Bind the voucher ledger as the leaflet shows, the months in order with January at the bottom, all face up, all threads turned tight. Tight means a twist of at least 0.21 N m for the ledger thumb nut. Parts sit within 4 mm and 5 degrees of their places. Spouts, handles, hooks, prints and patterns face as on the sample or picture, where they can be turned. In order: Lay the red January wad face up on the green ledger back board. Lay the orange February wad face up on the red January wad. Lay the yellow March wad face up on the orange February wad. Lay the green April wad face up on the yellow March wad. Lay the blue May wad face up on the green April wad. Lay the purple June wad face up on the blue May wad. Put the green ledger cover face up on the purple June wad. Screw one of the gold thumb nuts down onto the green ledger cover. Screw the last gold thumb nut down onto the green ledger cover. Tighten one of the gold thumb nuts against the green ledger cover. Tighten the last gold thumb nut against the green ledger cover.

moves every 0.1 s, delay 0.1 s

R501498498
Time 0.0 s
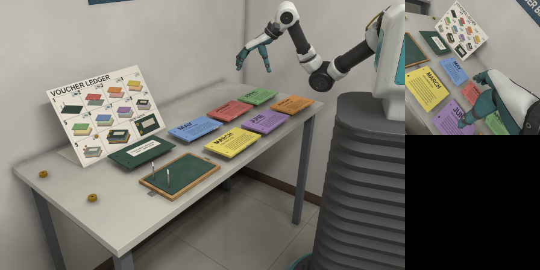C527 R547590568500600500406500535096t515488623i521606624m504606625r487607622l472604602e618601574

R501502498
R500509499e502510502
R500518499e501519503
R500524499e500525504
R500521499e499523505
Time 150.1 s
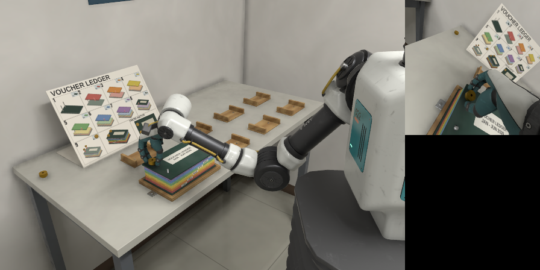C527 R457638482500600500411499546029t515525624i524569625m506569625r490541563l478540556e548625452

R501498499500445500500r500500502l501500502
R501498499499446500500r500500502l501500502
R501498499499445499500
R501498499499446500500
R501497500499448500500l500499501
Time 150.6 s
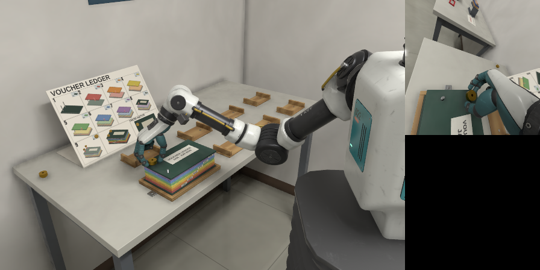C527 R457639482500600501418500443030t515525624i524569625m506569625r490540566l479540559e546613470

R501497500500450500500
R501497499500457500500
R501497498500465500500
R501497499500471500500
R501497499500473500500
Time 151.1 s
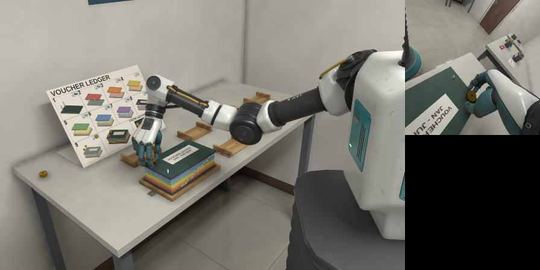C527 R457638482499600500472500404030t515525624i524569625m506569625r490540566l478539560e527596467

R502497499500480500500
R502498498501490500500
hold
hold
R502498498500500500500
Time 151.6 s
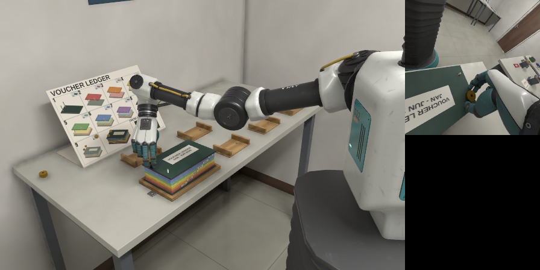C527 R457638482499600500495500400030t515525624i524569625m506569625r490540566l478539560e521587464

R502498498
hold
Rt500504500i500496500m500496500
R502498499500501500500
R502498499500502500500t500504500i500496500m500495500
R502498498500502500500t500499500i500496500m500495500
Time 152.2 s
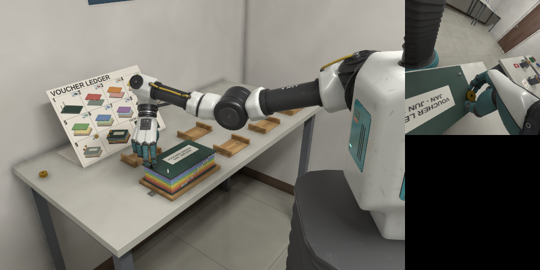C527 R457638482500600500494500400024t515527624i524566625m506566625r490540566l478539560e521588465

R502499498500507500500i500496500m501500500
R502499499500517500500t501505499i499499500m500499499r500500499l500500499
R502499500500525500500t501513497i499498499m500497498r500500497l501500498
R502498499500528501500t502518495i499496498m500493497l501500497
R501498498500533501500t502515496i499494498m500492497r500500497
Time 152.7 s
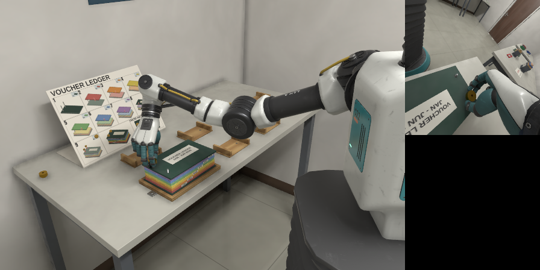C527 R457639482500600500468500405021t515529624i524564625m506566625r490540565l479539558e531601468

R501498498500541500500i499493498m500491497r500500497l501501497
R501498498500548500500r500500497
R501498498500552500500r500500497l501501498
R501498498499553501500m499492497r500500497l500500498
R501498499499554501500
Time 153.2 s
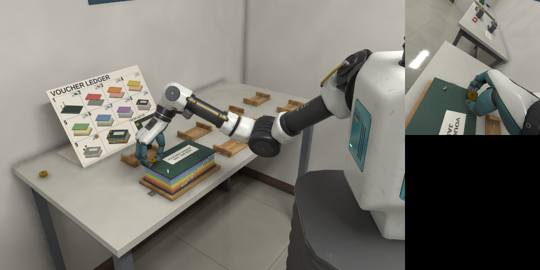C527 R457639482500600501410500457020t514529624i524564625m507565625r490540560l480540555e549617468

R501498499500556500500r500501497l500500498
R500498499500555500500
R500498499500555500500
R501498499500555499500r499501499l500501499
R501498499501555499500
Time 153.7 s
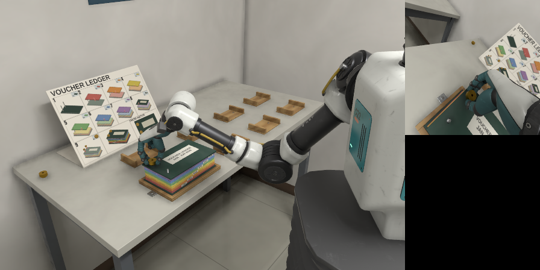C527 R457639482499600499414499551020t515530624i524564625m506565625r490541557l479540552e546625447

R501498499501556499500
R501498500500556499500r500501499l500501499
R501498500500555499500
R501498500501554500500
R501498500501554500500
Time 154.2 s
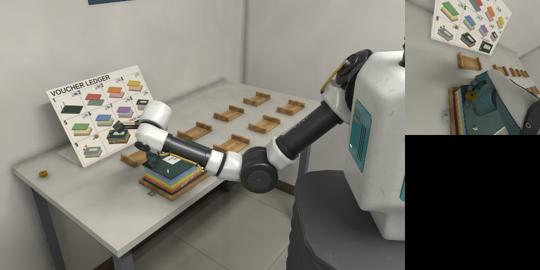C527 R457639482500600499496501600020t516529624i524564625m506565625r490542556l478542551e529614435

R502498500500550500500
R502498500500543500500
R502498500500537500500
R502498499500532500500
R502497499500521500500
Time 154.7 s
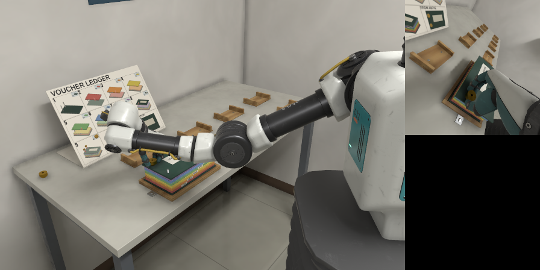C527 R456639482500600500569500572020t516529624i524564625m506564625r490542556l478542551e514593437

hold
hold
hold
Rt500508498i499497499m500496499
R502498499500496501500t500501500i500499500m500499500
R502498499499484501500t500498500i500502500m500502500
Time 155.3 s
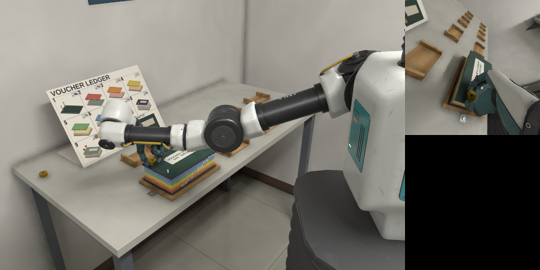C527 R456639482500600501577500563021t516528624i524564625m506564625r490542556l478542551e513591438

R502498499500471500500t500497500i500504500m500504500
R501498499500464500500
R501498498500457500500m500502500
R501499499500450500500r500499501l500499501
R501499499501446500500i500501500m500501500r500497503
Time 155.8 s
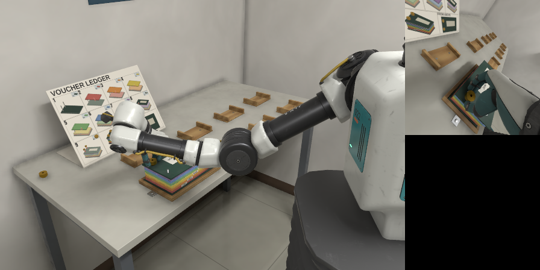C527 R457638482500600499529501596028t516525624i524568625m506568625r490542556l478542551e526612435

R501498499501445500500r500499506l501498505
R501498499501445500500t499499500r500499505l501499504
R501498499500445500500l501498504
R501498499500445500500r500500502l500500504
R501498499500445501500r500500502l500500504
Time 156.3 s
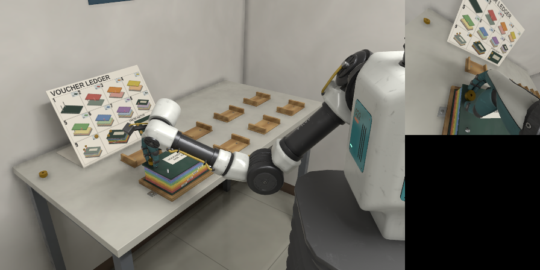C527 R457638482500600500428500570030t515524624i524569625m506569625r490540562l479539557e543624443

R501498499500445501500i500501500r500500502
R501498498500445500500r500500502
R501498498500445500500r500500502
R501498499499446500500
R501498500499445499500
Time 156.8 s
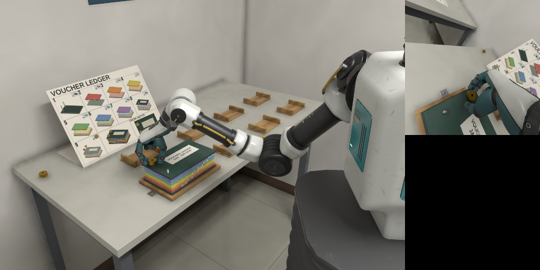C527 R457639482499600501401500489030t515524624i524570625m506569625r490540565l479539560e550619465

R501498500499445499500
R501497500499447500500
R501497500499450500500
R501497499500457500500
R501497498500465500500
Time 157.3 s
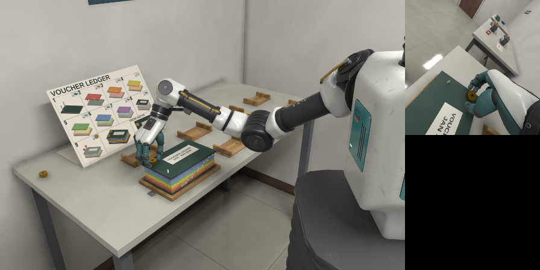C527 R457639482500600500450500413030t515524624i524570625m506569625r490540566l479539560e533603469

R501497499500470500500
R501497499500472500500
R502497498501481500500
R502498498501491500500
R503499499500497500500
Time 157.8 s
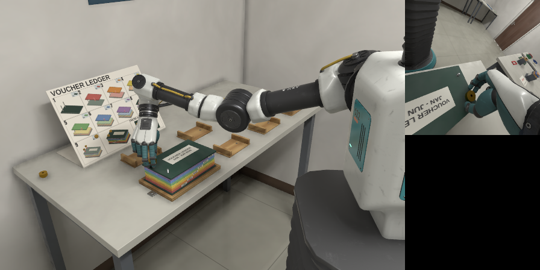C527 R457638482500600500494500400030t515524624i524570625m506569625r490540566l479539560e521588464

hold
hold
hold
Rt500505500i500492500m501496500
R501498498501501500500i500491500
R501498498501502500500i500496500m500495500
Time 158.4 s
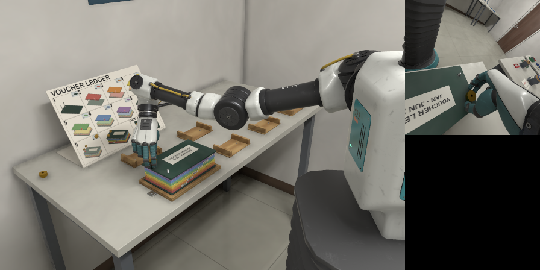C527 R457639482500600500495500400025t515526624i524566625m506567625r490540566l479539560e521587464

R502499499500505500500t500499500i500501500m500495500
R502499499500514501500t500503500i499498500m500499500
R502499499500523501500t501509498i499495499m500498499r500500498l500500498
R502499499500528500500t502515496i499492498m499495497r500500497
R501498499500531500500t502517495i499492497m499493497l501500497
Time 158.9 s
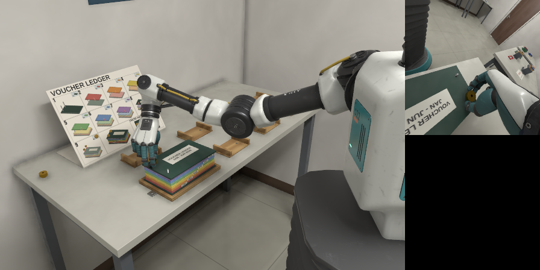C527 R457639482500600501472500404022t514527624i524564625m507565625r490540565l478539559e530600468

R501498499500539500500i499491498m499492497r500500497
R501498499500546501500t503515496m500492497r500500497l501501497
R501498498500551501500t503513497i498492498m500493498
R501498498499554501500t503515496i498491497m500492497r500500497l500500498
R501498498499555500500l500500498
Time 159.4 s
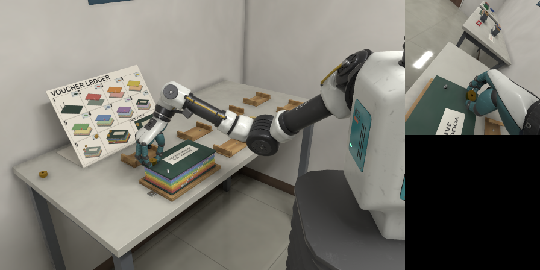C527 R457639482500600500408500461020t514529624i524563626m506565625r490540560l479540555e549617468

R501498499500555500500t504515496r500501497l500500498
R501498499500555500500l500501498
R501498499500555500500
R501498499500555499500
R501498499500555499500r499501499l500501499
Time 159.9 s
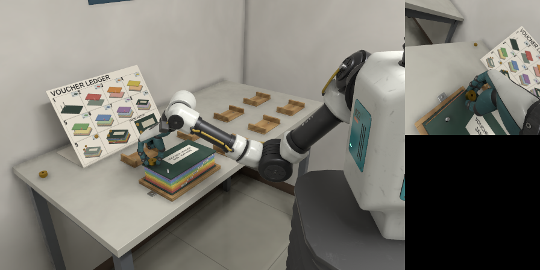C527 R457639482499600499412499547020t514529624i525563626m506565625r490541557l479541552e547625448

R501498499501555499500
R501498499501556499500
R501498499500555499500t502513497m500494498r500502499
R501498499500555499500t502510498i498493498m500495499
R501498499500554500500t502511497i498492498m500495498
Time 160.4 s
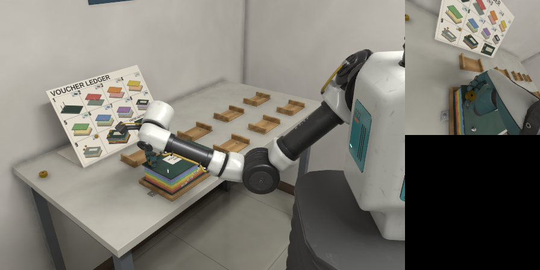C527 R457639482499600499490501600020t515528624i525563625m506564625r490542556l478542551e530616435

R501498499500552500500t502514496i498491498m500494498
R502498499500545500500t502516495i498491497m500493497
R501498499500538500500
R501498499500534500500t502513496i498492497m500495498
R502498499500525500500t502511497i498493498
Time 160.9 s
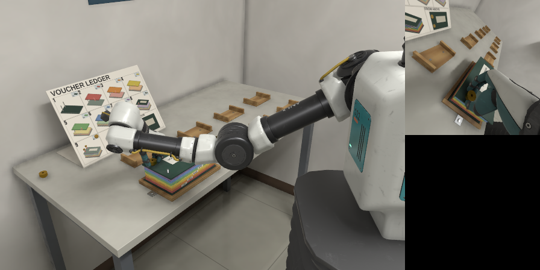C527 R456639482499600500566500575020t514529624i524563625m506564625r490543556l478542551e515594437

R502498499500512500500
Rt503511497m500496498
hold
hold
hold
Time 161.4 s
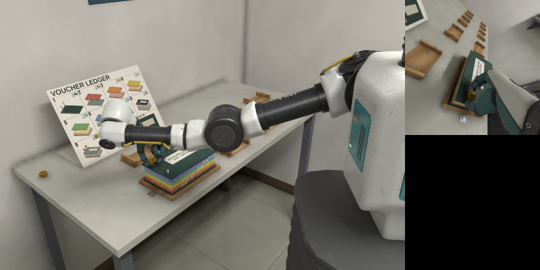C527 R457639482500600500578500563021t515528624i524563625m506564625r490543556l478542551e512589438

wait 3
R501498499500499500500t501508498i499495498m500497499
R501497499500496500500t500502500i500499500m500499500
R501497499500485500500t500499500i500501500m500501500
R501497499500473500500t500497500i500503500m500503500
R501498499500466500500t500497500i500503500m500504500
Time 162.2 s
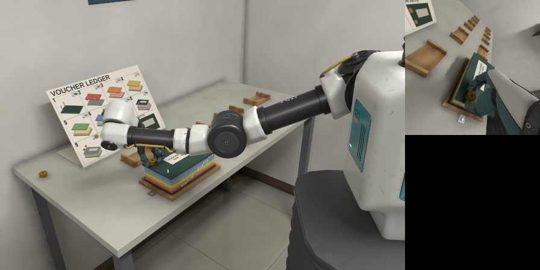C527 R456639482500600500558500581026t515525624i524565625m506566625r490543556l478542551e516598437

R502498498500459500500i500503500m500503500
R501499498501451500500t500499500i500504500r500498502l500499502
R501498499501446500500r500499504l501498503
R501498499501445500500r500498507l501498506
R502498500500445500500
